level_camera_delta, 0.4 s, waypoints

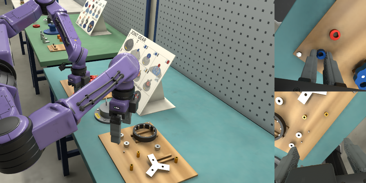R -22 499 655, 0 100 0, -28 0 -96, 94. L -232 619 1044, 0 100 0, 54 0 84, 17. Base. Camera 1490, 3 48 88, 100 -6 0

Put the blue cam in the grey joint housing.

R500499499500498500500 L500488500500500500494 B500500500
